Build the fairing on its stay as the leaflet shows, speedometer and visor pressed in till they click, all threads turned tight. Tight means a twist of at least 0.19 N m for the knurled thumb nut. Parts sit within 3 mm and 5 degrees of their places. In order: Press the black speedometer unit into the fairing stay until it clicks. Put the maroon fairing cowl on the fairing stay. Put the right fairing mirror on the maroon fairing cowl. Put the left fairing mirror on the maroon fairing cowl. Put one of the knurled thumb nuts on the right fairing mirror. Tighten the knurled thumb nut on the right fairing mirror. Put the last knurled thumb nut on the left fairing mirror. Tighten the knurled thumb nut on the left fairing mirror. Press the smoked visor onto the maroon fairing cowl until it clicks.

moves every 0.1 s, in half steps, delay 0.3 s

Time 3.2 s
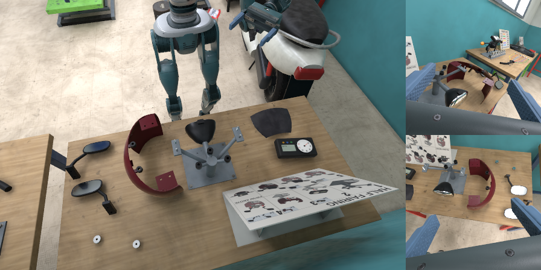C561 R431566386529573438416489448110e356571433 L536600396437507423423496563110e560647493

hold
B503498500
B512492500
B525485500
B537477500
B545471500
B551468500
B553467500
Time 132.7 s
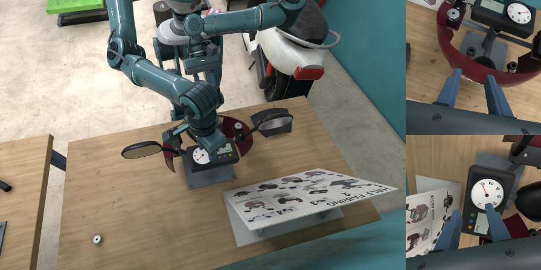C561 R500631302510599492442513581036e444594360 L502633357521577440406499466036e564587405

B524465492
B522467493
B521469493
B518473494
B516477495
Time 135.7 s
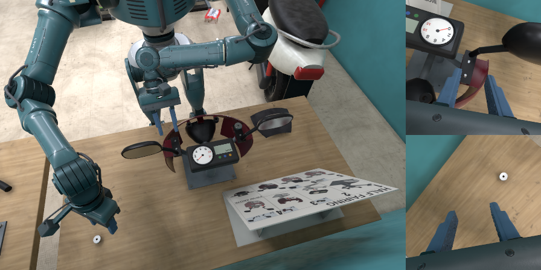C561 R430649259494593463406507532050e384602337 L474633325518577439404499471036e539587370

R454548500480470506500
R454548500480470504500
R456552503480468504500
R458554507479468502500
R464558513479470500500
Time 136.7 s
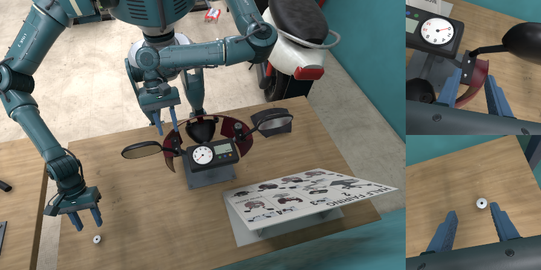C561 R408677261516574434403500476050e360608355 L474633325518577439404499471036e539587370

R506514486
R503506496
hold
hold
R494504494498500501500
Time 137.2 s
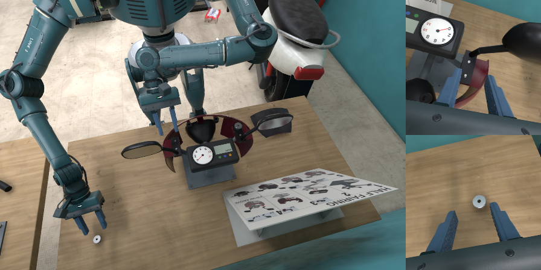C561 R408686258521571433404500471050e364612354 L474633325518577439404499471036e539587370

R489508488
R492516481
R498524476
R505528475
R507526476
R507522480
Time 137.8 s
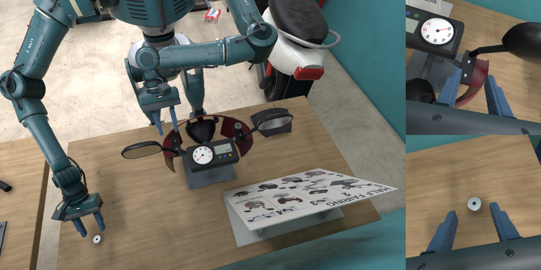C561 R406688256521570432404500471050e368613352 L474633325518577439404499471036e539587370

R504516482
R501508490
R501504497
hold
hold
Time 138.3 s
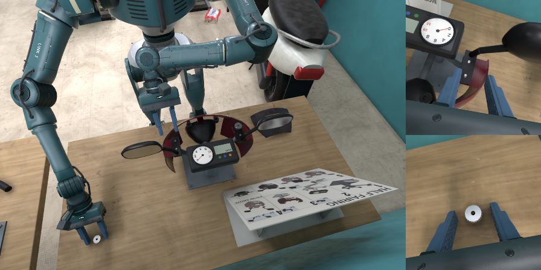C561 R408694250520570432404500471050e376614348 L474633325518577439404499471036e539587370

R502504499500500500460
R502504499500500500460
R504504500502500499460
R504504500502500499463
hold
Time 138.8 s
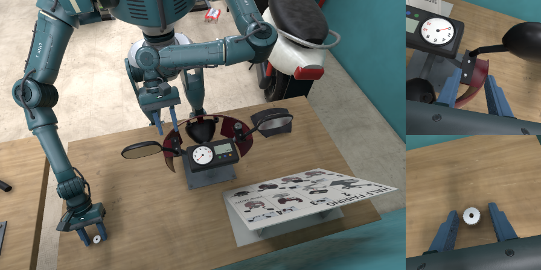C561 R407694250520570432404499472037e376614348 L474633325518577439404499471036e539587370

hold
R501496502500500500500
R501482502
R501458502502500499500
R501438502504498500500
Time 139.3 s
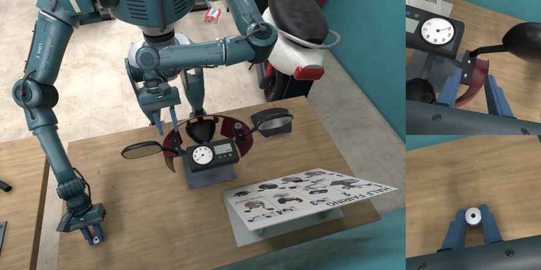C561 R408694250520571432404500472022e377614347 L474633325518577439404499471036e539587370

R506422506509496500500
R510412515518492499500
R518408525523490501500
R521404527524488503500
R523404526522490507500
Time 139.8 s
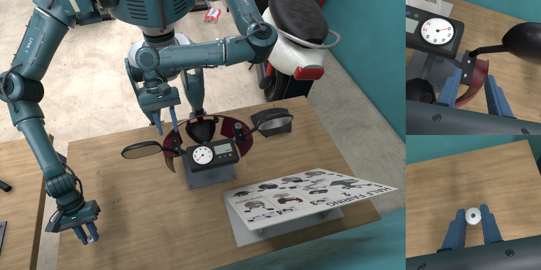C561 R409677251522575438405502469022e367606348 L474633325518577439404499471036e539587370

R525404525516492509500
R527404524510492510500e490454490
R527404522503492510500
R529402521498492508500
R532404521492494506500
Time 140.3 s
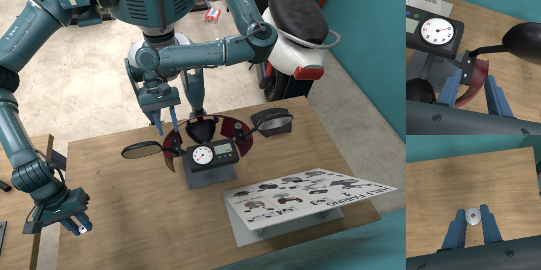C561 R415652258522585453408502462022e361593346 L474633325518577439404499471036e539587370

R534404520487492500500
R535404520484492495500
R537404519481490490500
R542406518481488485500
R535422515484490483500
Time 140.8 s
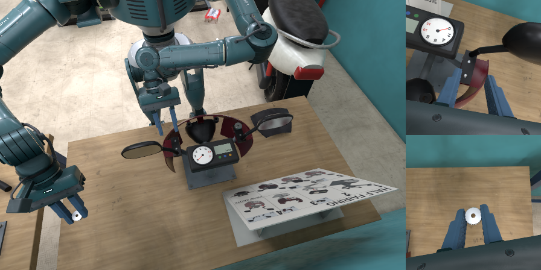C561 R424627264522582447410496456022e358585346 L474633325518577439404499471036e539587370

R528444510488492486500
R516470505494496492500
R508488502498498496500
hold
R500500500
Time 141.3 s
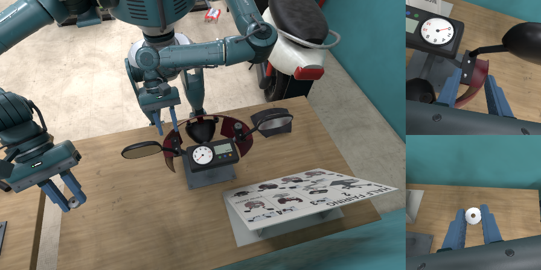C561 R432609267535571439414499449022e355582348 L474633325518577439404499471036e539587370

hold
B499501500
B497504499
B494509498
B491514497
B488518496
B485522495
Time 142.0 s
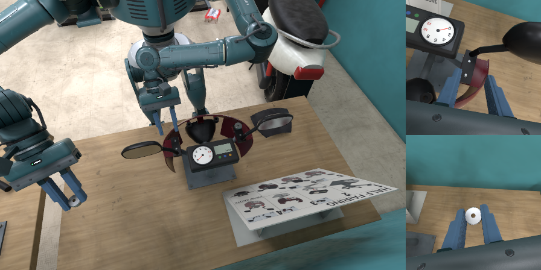C561 R432609268536571439414500449022e356582350 L474633326518577439404499471036e540587371

B483526494
B481530494
B479533493
B477535492
B476537492
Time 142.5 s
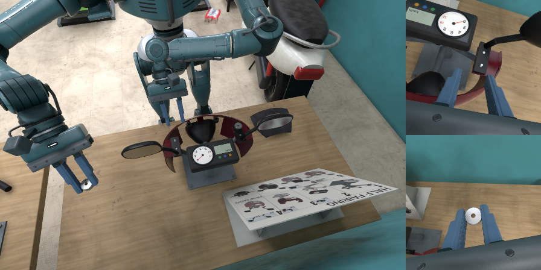C561 R437609279535571439413500451022e363582364 L481633336517577439404499473036e547587381

B475538492
B474539491
B474539491
B475539492
B476538492
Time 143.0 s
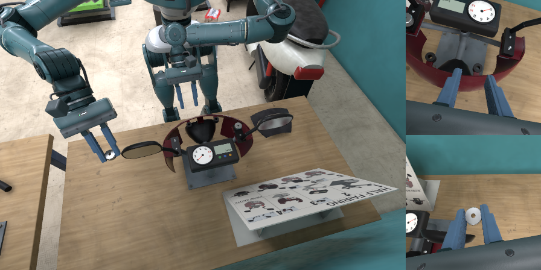C561 R447609298533571438412500453022e376582385 L492633353515577438403499476036e560587397

B476537492
B477534492
B479531493
B482528494
B484525495
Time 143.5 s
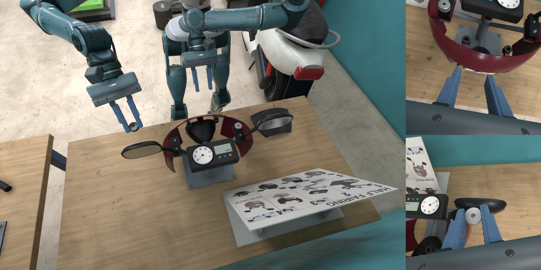C561 R458609317531571437410500456022e389582406 L504633371513577438402499479036e573587412

B487521495
B489517496
B492512497
B495507499
hold
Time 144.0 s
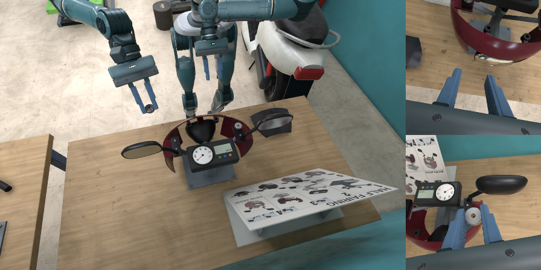C561 R465609330529571436409500458022e397582419 L513633383512577437402499481036e582587421

hold
R500502500
R507510501500498500500
R513522502500496500500
R517548507500492500500
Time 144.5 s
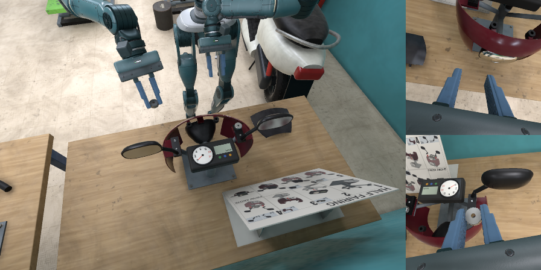C561 R466609332529571436409500458022e398582420 L514633385512577437402499481036e583587423

R518568508499490498500
R514578509499490498500
R509574504500492500500
R509570495500496500500
R509562486
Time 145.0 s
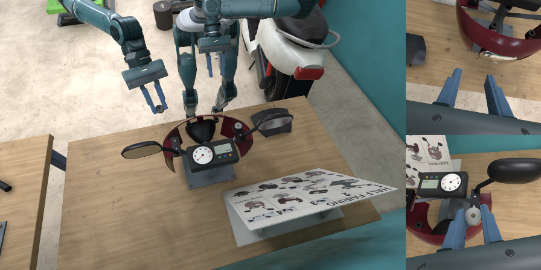C561 R470620333533571438412500453022e399587421 L514633385512577437402499481036e583587423

R509548486
R506534490
R504516495
hold
hold
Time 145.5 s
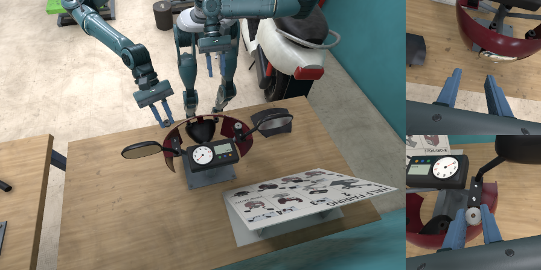C561 R472636331535571439413500451022e402592420 L514633385512577438402499481036e583587423

R505502488
R513506473
R520508462
R519510460
R515512469
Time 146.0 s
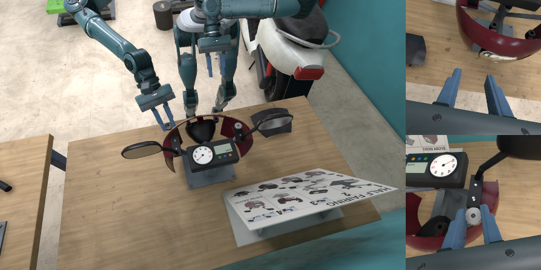C561 R473638329535571439413500451022e404594418 L514633385512577437402499481036e583587423

R508516482
R502516492
R501516497e504502498
R501510502e501496497
R501512502501500502500
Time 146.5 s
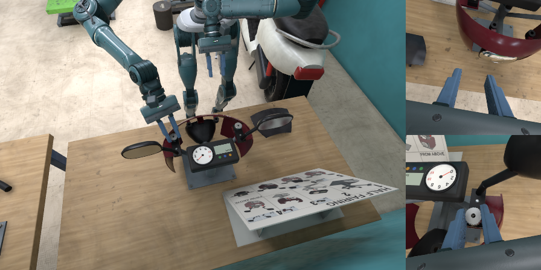C561 R477641322535571439413500451022e410596414 L514633385512577437402499481036e583587423

hold
hold
R501510502503506501500
R500508500503512501500
R500506500503522501500
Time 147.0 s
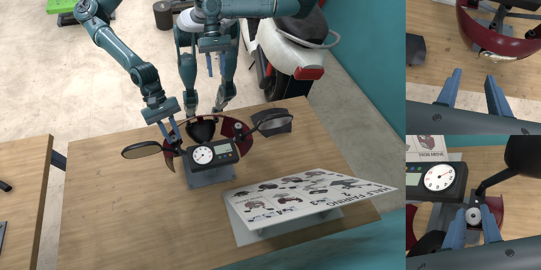C561 R477641321535570438413499451022e410596413 L514633385512577437402499481036e583587423

R498504501503532501500
R498504501500538500500
R497502499500538500500
R496500497500538500500
R496496497500538500500
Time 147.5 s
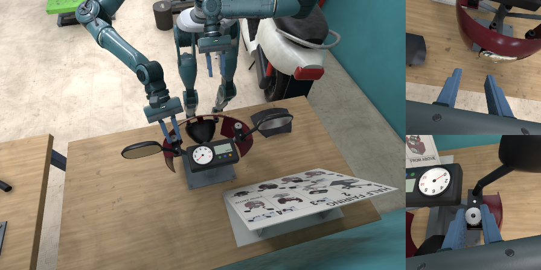C561 R477642321523571433406499467022e413598412 L514633385512577437402499481036e583587423

R496496497500538500500
R496494497500534500500
R496492497500526500500
R497488499498516501500
hold
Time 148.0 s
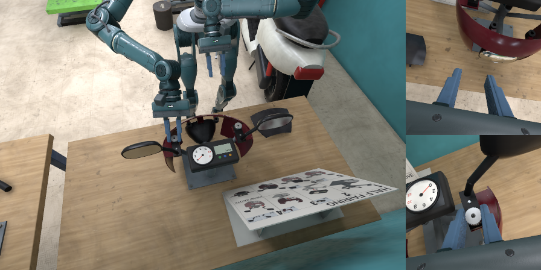C561 R477642322499571430400499501022e420602409 L514633385512577438402499481036e583587423

hold
hold
R499488498498500501520
hold
R501496502500500500500
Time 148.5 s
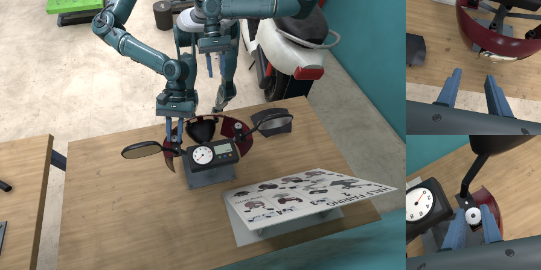C561 R476642322492571430401499511022e422602408 L514633385512577438402499481036e583587423

R500502500
R500502500
hold
R500502500504500500500
R500502500509500500500
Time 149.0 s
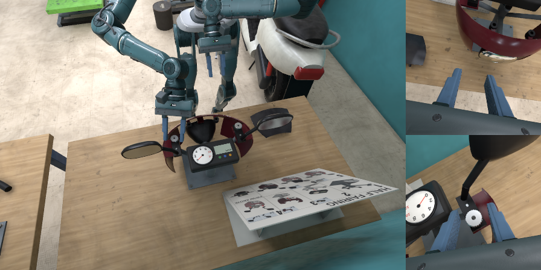C561 R476641321492570429401499511042e422602408 L514633385512577437402499481036e583587423

R500500500518500499500
R500502500529500498500
R500504500536500499500
R500502500538500498500
R501502502538502500500
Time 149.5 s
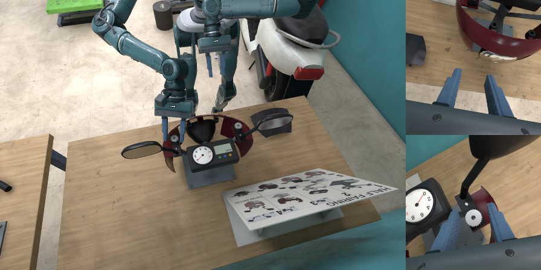C561 R476641321492579439401499511042e425600406 L514633385512577437402499481036e583587423

R499502503540502499500
R499500503540500499500
R498498501538500498500
R501498502531500499500
R501500502522500499500
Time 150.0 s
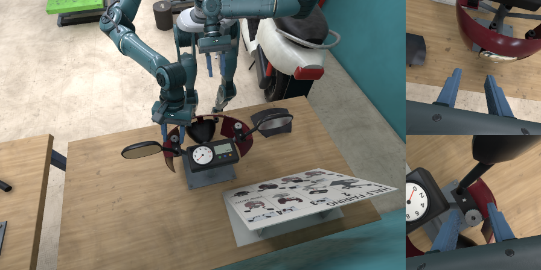C561 R476642322494595471401497511042e436595400 L514633385512577437402499481036e583587423

R500500500513500500500
hold
hold
hold
R500504504
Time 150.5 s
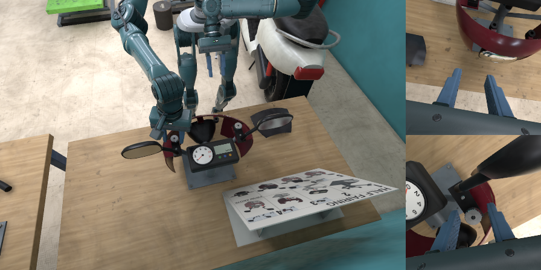C561 R477642322495599489401496510042e446590396 L514633385512577437402499481036e583587423

R502506508
R503508510
R503506510500494500500
R501506506503458505500
R501502502506418511500
R500500500505396513500
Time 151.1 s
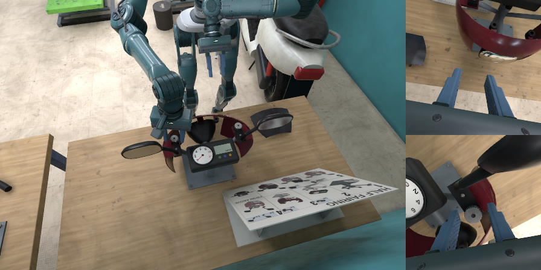C561 R477643324495599488401496509042e444592397 L514633385512577437402499481036e583587423

R500500500505392513500
R499500498507392512500
R500498500507392512500
R501500502507392512500
R500500500505392513500
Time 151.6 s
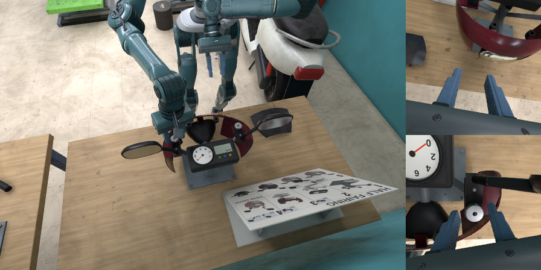C561 R477643324495599488423488437042e443590397 L514633385512577437402499481036e583587423

R500500500505392513500
R500500500506392515500
R500500500508392514500
R500500500507392512500
R500500500507392512500
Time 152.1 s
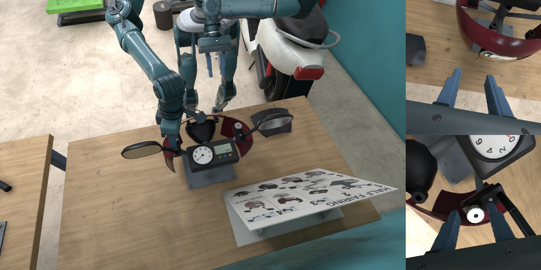C561 R477643324495599488510488401042e442587396 L514633385512577437402499481036e583587423

R500500500505392513500
R500500500505392513500
R500500500507400512500
R500500500505436509500
R500500500502474504500
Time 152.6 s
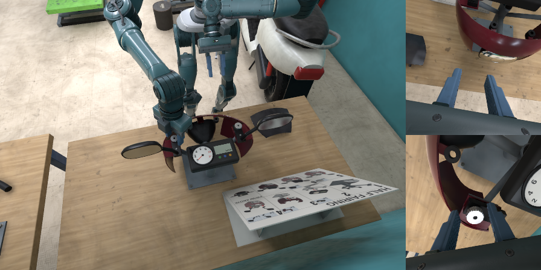C561 R477643324495599488588499453042e442586396 L514633385512577437402499481036e583587423

hold
R500500500
hold
hold
hold
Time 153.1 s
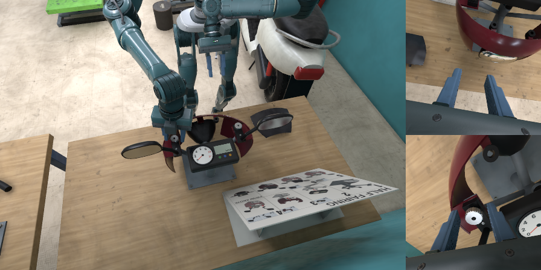C561 R477643324495599488599504490042e442585396 L514633385512577437402499481036e583587423

R501500502
hold
hold
hold
R500500500500500500478
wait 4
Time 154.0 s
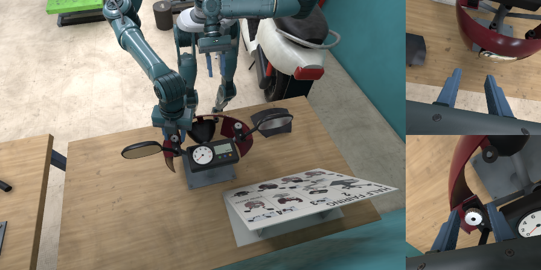C561 R477643325495599488599504490036e442585396 L514633385512577437402499481036e583587423

hold
R502500499498524496500
R501500497495566491500
R499500498493598488500
R498502496495610487500
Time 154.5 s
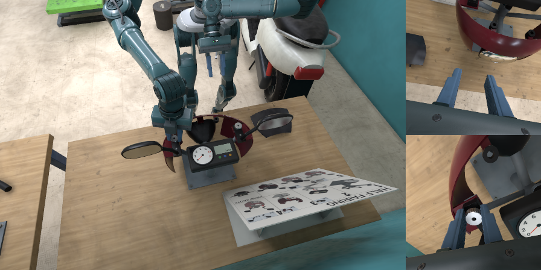C561 R477643325495599488599503484023e442585396 L514633385512577437402499481036e583587423

R496502497495612487500
R494502497493612488500e502512504
R492502498492610486500
R491502500492612486500
R489502501493612488500
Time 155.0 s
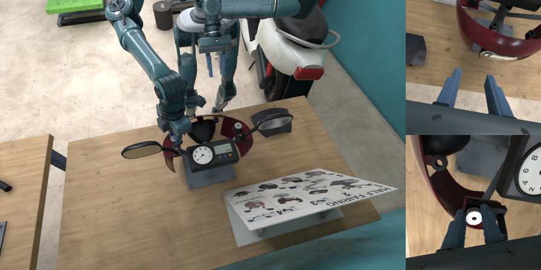C561 R478643324495599489545492411023e443587396 L515633385512577438402499481036e583587423

R490502503494612489500
R489504506496612488500
R490504507496612488500
R493504508496612488500
R495504507496612488500
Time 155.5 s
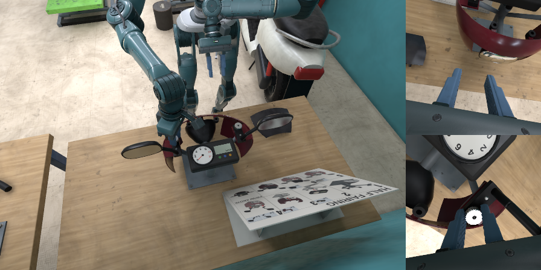C561 R478643323496599487449487415024e443589396 L515633385512577438402499481036e583587423

R498504508496612488500
R499502507496612488500
R499502507495610487500
R501502506497610486500e508516502
R502502504497610486500
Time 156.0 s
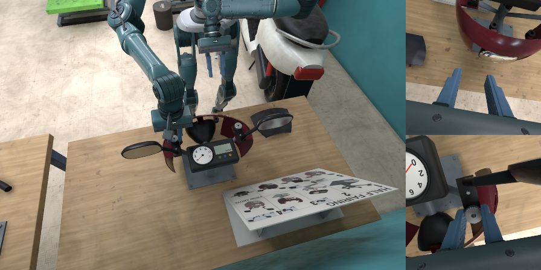C561 R477643324495599487400495499023e443590397 L514633385512577438402499481036e583587423

R502502504497612486500
R503500501495612487500
R503500501494610485500
R503500501492610486500
R502500499492610486500
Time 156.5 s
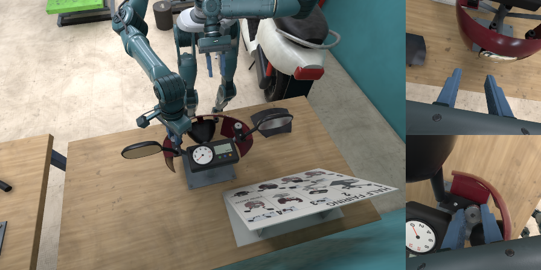C561 R477643324494599489445506583023e446593397 L514633385512577438402499481036e583587423

R504498498492612486500
R503498496491612484500
R503498496493588488500
R501498497496544493500
hold
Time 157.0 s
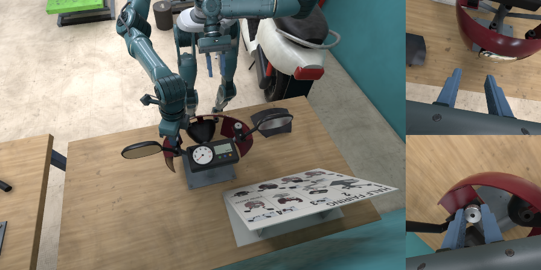C561 R477643324494599489541513590024e447595397 L514633385512577437402499481036e583587423

hold
R502498499498498501513
hold
hold
hold
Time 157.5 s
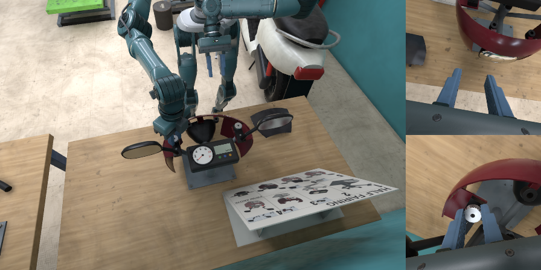C561 R477643324495599489558512580027e448596398 L514633385512577437402499481036e583587423

R499502498500492500500
R500502500503456505500
R501500502506416511500
R501500502505394513500
R499500503505390513500
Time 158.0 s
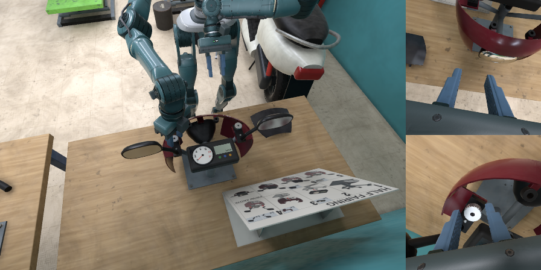C561 R478643324495599488547513587037e447595397 L514633385512577437402499481036e583587423

R499500503508390514500
R499500503508390514500
R501500502505388513500
R498500501505388513500
R498500501506390515500e496496500
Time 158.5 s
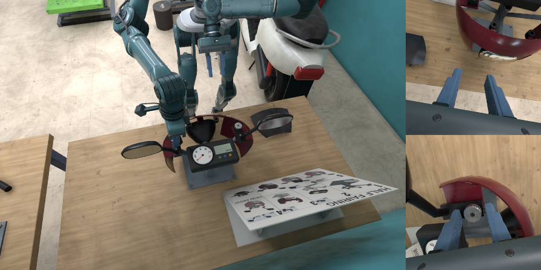C561 R478643324495599489453508588037e445593397 L514633385512577437402499481036e583587423

R499500503508390514500
R499500503508390514500
R496500502507390512500
R497502499507390512500
R497500499505388513500
